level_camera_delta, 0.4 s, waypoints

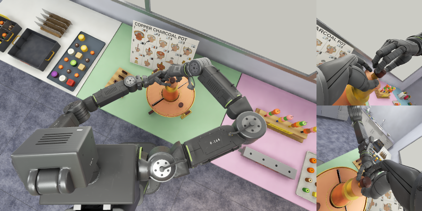R 70 861 366, 0 100 0, -94 0 33, 30, tips 12 18 104, 20 61 105, 5 60 105, -8 34 52, -18 33 47. L 60 895 370, 90 4 -43, -43 1 -90, 15, tips 18 -21 104, 16 -60 106, 5 -37 62, -8 -34 55, -17 -33 49. Base. Camera 1228, 0 96 26, 100 0 0

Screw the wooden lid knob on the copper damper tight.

R501501500500499500493t501504500i500496500m501496500r500500503l501500503 L500507500500501502501t495502501i496500500m500500498r500500500l500500500 B500500500
